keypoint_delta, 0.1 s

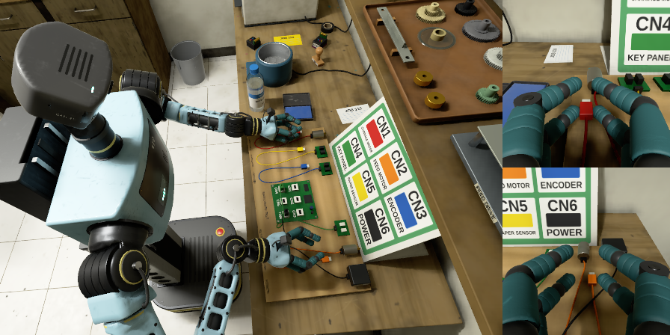R 114 765 198, 94 34 9, 10 0 -100, 26, tips 19 -21 131, 19 21 131, -19 21 131, -19 -21 131. L 106 824 642, 96 25 9, 9 0 -100, 9, tips 19 13 131, 19 -12 131, -19 -15 132, -19 15 132. Base. Camera 879, -6 86 51, 100 7 0

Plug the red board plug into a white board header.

R500500500500500504500500495i500499500m500500500r500500500 L500500500500499495499499504t500500501i500499500m500503499r500496499 B500500500
